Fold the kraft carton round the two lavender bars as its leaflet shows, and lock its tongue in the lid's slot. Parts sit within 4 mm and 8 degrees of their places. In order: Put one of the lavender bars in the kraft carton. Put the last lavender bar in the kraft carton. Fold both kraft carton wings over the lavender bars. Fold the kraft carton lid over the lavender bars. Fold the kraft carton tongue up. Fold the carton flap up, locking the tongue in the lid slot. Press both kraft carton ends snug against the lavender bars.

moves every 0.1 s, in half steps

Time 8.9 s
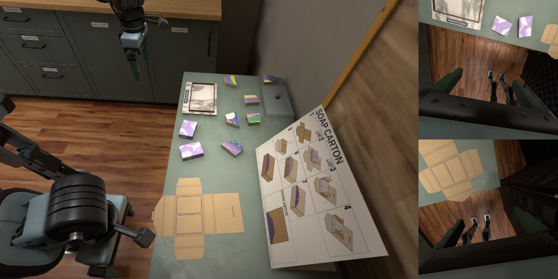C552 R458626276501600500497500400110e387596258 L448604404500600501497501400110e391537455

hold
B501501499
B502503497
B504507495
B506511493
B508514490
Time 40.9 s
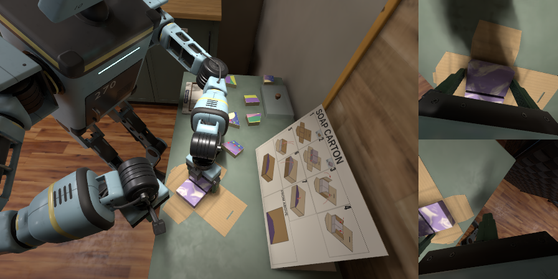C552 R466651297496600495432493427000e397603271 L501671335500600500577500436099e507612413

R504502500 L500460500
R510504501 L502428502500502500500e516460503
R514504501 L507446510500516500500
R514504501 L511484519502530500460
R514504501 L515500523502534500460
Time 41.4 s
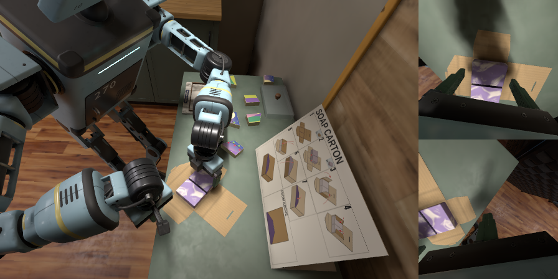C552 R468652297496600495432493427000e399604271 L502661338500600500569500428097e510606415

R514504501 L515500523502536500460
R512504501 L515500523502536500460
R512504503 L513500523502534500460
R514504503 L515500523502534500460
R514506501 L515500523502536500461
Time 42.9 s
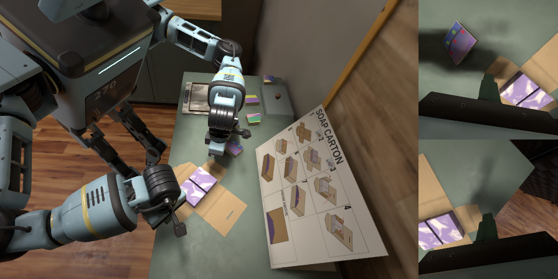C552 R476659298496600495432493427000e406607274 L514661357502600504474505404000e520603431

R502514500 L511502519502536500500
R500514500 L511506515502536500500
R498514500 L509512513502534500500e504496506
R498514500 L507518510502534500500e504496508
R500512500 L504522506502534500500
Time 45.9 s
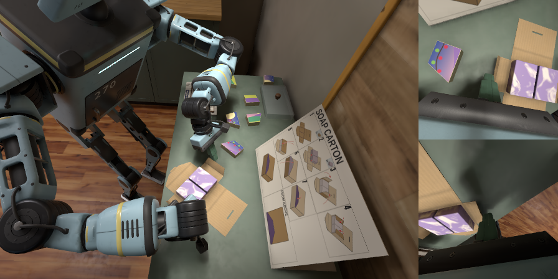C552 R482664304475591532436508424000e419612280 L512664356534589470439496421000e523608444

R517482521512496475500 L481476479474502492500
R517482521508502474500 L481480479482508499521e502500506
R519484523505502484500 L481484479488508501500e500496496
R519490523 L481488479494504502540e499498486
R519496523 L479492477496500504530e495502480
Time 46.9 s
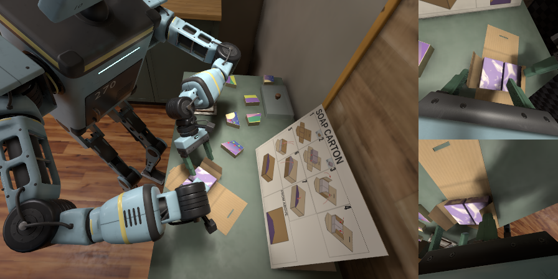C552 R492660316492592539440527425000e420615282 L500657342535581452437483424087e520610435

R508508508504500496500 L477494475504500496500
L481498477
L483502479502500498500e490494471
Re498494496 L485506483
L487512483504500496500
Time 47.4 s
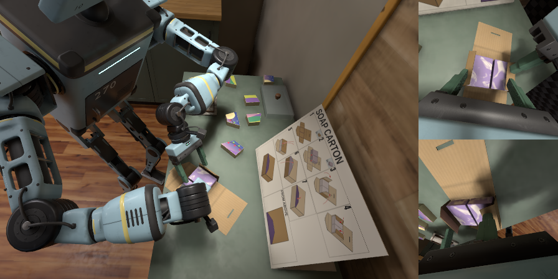C552 R493661317493591541441529425000e420615282 L495657336537581455437486424087e516609426

L489520487508500492500
L491524489511500491500
L494524494513500491500
L498526498510500493500
L500526500
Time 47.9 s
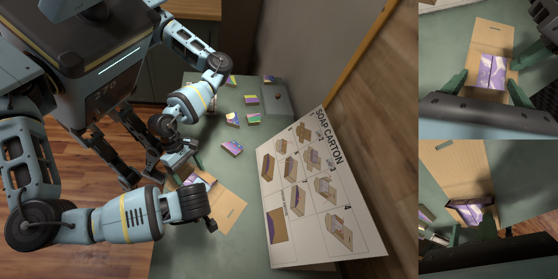C552 R492661317493591541440529425000e420615282 L493663333544582462436499423087e511610418

L502518502502500498500
hold
L502516502
hold
hold
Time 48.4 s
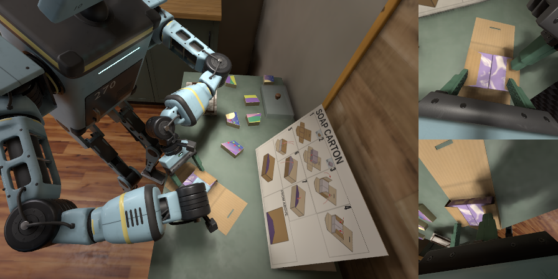C552 R492661317493591541440529425000e420615282 L493663333546581463436501423087e511610417

R519492487496484496500
R535484476494470492500
R539486476492466492500
R535494478492466492500
R533498480492466492500
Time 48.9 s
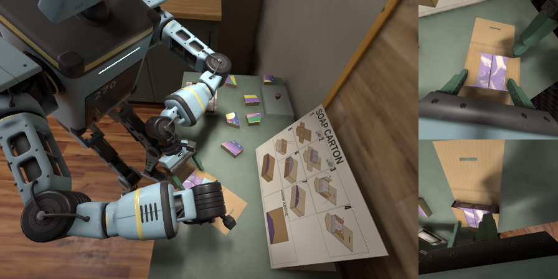C552 R500659312490593534462528412000e429611286 L493663333546581463436502423087e511610417

R533500482490468491500 L502514504500500506505
R533502482490468491500 L504514504
R535502480492468492500 L506516506
R537502480492468492500
R537500480492468492500
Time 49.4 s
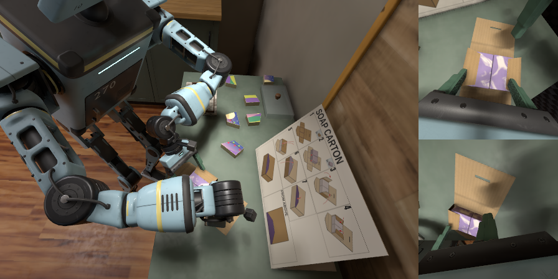C552 R508659308488596525491524403000e439607292 L493663334546581464436502423092e511610418

R537502480492468492500
R537502478493468490500
R539502478493466490500
R539500480490466491500
R537502482490468491500
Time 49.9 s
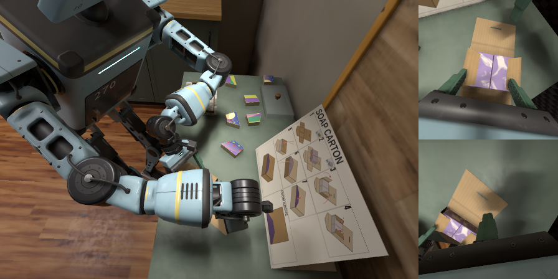C552 R520659302491599513527515405000e448603301 L493663334546581464436502423092e511610418

R535504482492468492500
R531504484492468492500
R529506486493468490500
R527510486493466490500
R527512488490466491500
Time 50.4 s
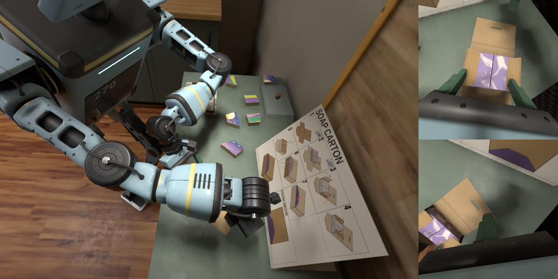C552 R528660298497600504556505418000e454600309 L493663334546581464436502423092e511610418

R523516491490468491500
R516518495492466492500
R512520495492466492500
R512518497492470492500e489506487
R508512498496482494500e493500490
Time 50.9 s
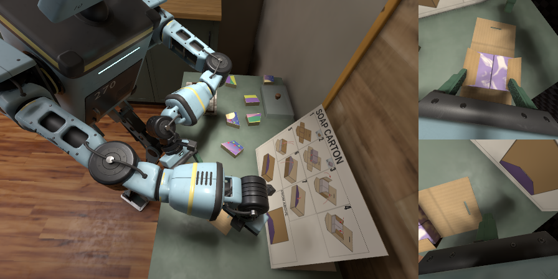C552 R532664296504600497578495437000e454602309 L493663334546581464436502423092e511610418

R504504498500494498500
R500502498
hold
hold
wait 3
R502502498
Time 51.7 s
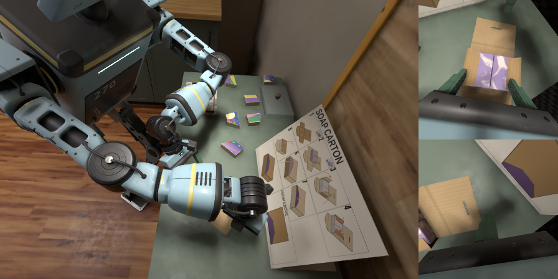C552 R532665296506600496581493442000e453602309 L493663334546581464436502423092e511610418

hold
R502502500
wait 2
R498518500500502500500
R496534500
R496534500
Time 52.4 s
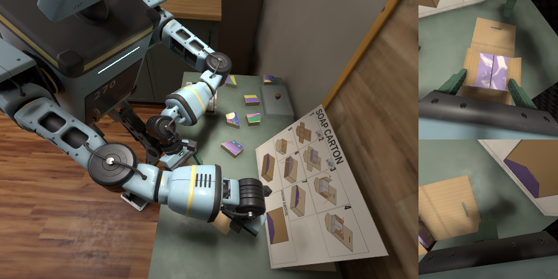C552 R532669296506600496580493441000e453604309 L493663334546581464436502423092e511610418

R496526504
R494514506
R492506506
R490506505
R492506506
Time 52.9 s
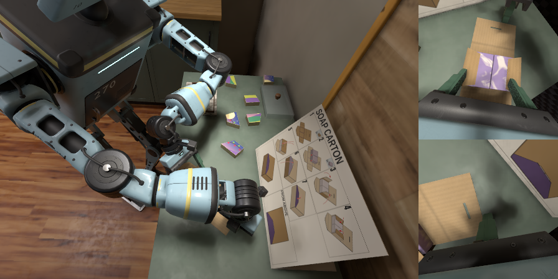C552 R530671297506600496580492441000e451606306 L493663334546581464436502423092e511610418

R494502504500502502500
R496498504502500500500
R498490504512498493500
R498484504525498483500
R496480506531498480500
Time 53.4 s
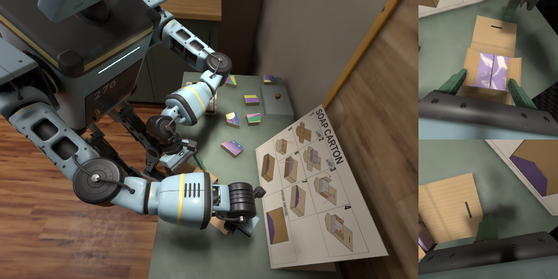C552 R529669297513599504580492440000e446607300 L493663334546581464436502423092e511610418

R494474506531498482500
R491468510533498488500
R489464509536498498500
R485462511538498506500
R481462513536500508500
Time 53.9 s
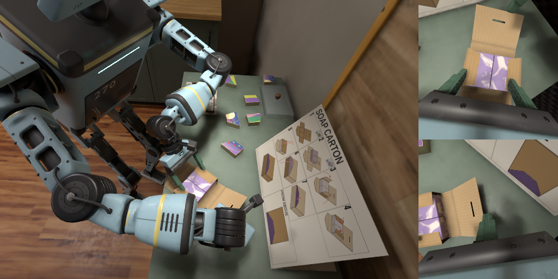C552 R527660299521591535580505440000e440608294 L493663334545581464436502424092e511610418

R469468514533502512500
R459474514533502514500
R447482513531504512500e462512470
R441490517526504506500e440522458
R443506519e432530462
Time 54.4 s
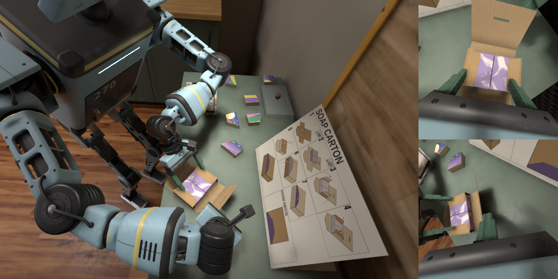C552 R515653303515579559576529442000e432611288 L493663334546581464436502423092e511610418

R453522521502500498500e438530470
R469544516498498496500e455526483
R488562505494498492500e472528496
R502560498494500492500
R504552498496500496500
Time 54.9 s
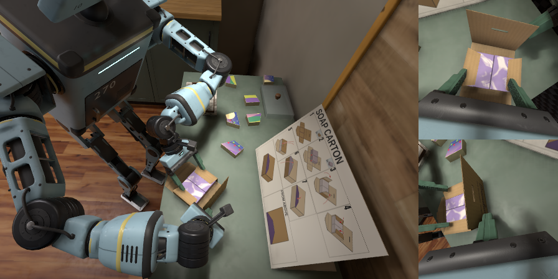C552 R508665306519580557578523442000e421618284 L493663334546581464436502423092e511610418

R502522500506500508500
R498494504517500523500
R494480506520500527500
R489480509520500527500
R485482511515500521500
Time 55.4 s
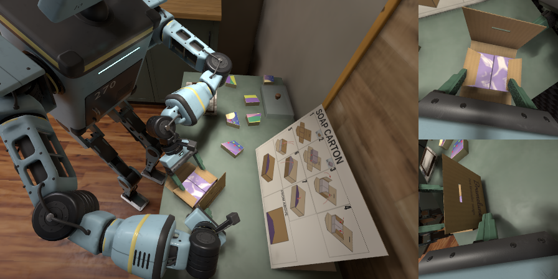C552 R506664307505573568572544446000e429617289 L493663334546581464436502423092e511610418

R483486513507500510500
R483490513504500504500
R483496511
R485498511
R485500511
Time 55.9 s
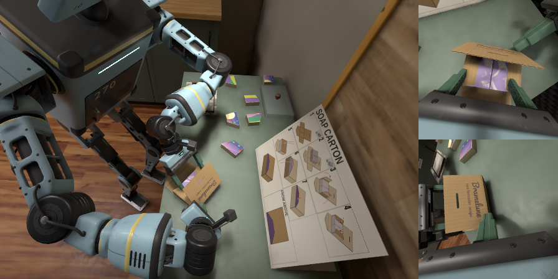C552 R502661311502571570569550448000e425618287 L493663334546581464436502423092e511610418

R487502509
R492504506
R496508502
R498510500
R500512500
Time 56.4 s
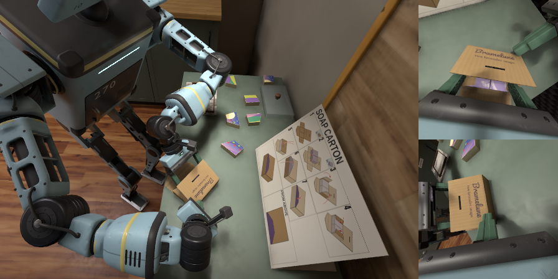C552 R500661312502571571570550448000e423619285 L493663334546581464436502423092e511610418

hold
hold
hold
R496512502
R494512504 L502514500
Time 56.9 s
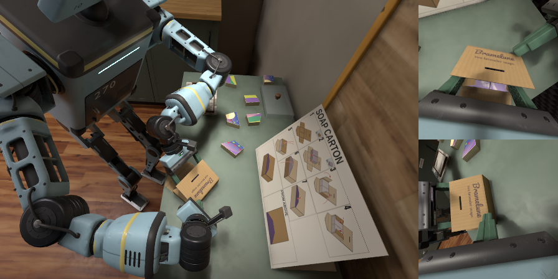C552 R499661313502571571570550448000e422619285 L493663334546581464436502423092e511610418

L502508500
L502502500
L500496502
L496492504
L489488509
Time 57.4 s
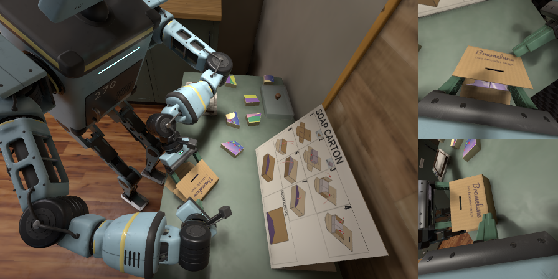C552 R499661313502571571570550448000e422620285 L492662335544582463436500423092e511610418

L481488515500502502460e506490504
L471490522504512504460e510486509
R498512500496500500500 L462490528510524507460
R498512500490502491500 L454494531514530507460
R498512502483504481500e459500480 L454498531514532507460
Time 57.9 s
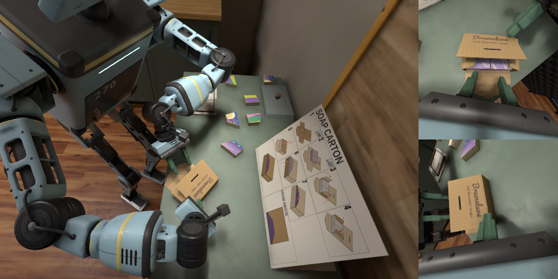C552 R499661313506573568571544446000e420620284 L482659342533586462423502437038e514607421

R498512502479504475500e453500477 L467502522514532509460
R498512502479502475500e457502481 L481508511514532509469
R498510502479500477500 L490510505514532509500
R498510502479500477500 L490510503514532509500
R498510502479500477500 L490508503514532509500
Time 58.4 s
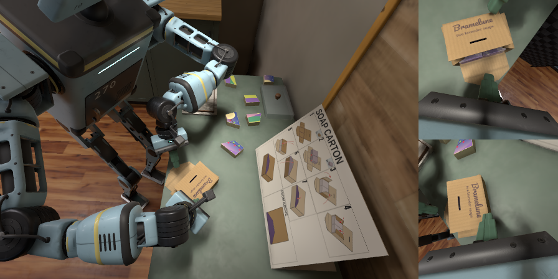C552 R499661313526581553578515439000e409619279 L477661345515593466407502464000e516605424

R498510502479500477500 L490508505514532509500
R498510502479498477500 L490508505514532509500
R498510502481498479500 L490508507516532509500e502488498
R500512500 L490508507514532509500
R502516500496500498500 L490508507514532507500
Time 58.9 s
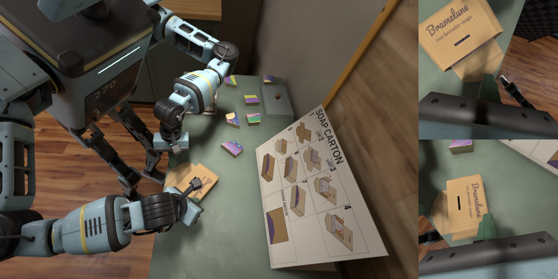C552 R499661313540582542579493439000e401619277 L474663347498597477400497494000e517603425

R502518500 L490508507514532509500
R500520502 L490508505514532509500
L492508508514532509500
R500522502 L490508507514532509500
L492508508514532507500
